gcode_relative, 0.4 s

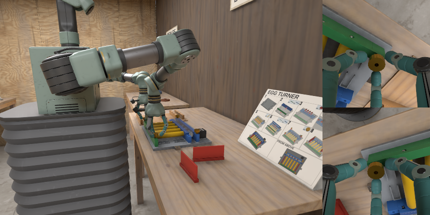R 343 77 72, 0 0 -100, 72 69 0, 34, tips 0 -25 147, 22 12 147, -22 13 147. L 340 386 71, 1 0 -100, -88 47 -1, 34, tips 0 25 147, 21 -13 147, -21 -13 147. Base. Camera 170 -808 387, 22 95 -21, 97 -23 -2

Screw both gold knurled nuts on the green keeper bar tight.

T1 G91 G1 X0.5 Y0.0 Z0.3 A-0.1 B0.1 C-1.2 S23.7
T1 M100 (thumb) 0.0 6.1 0.0
T1 M100 (index) -5.7 -2.7 -0.1
T1 M100 (middle) 4.5 -3.6 0.0
T2 G91 G1 X0.3 Y0.0 Z0.0 A-0.1 B0.0 C-0.9 S22.5
T2 M100 (thumb) 0.0 -6.1 0.0
T2 M100 (index) -4.9 3.0 0.0
T2 M100 (middle) 4.8 3.0 -0.1
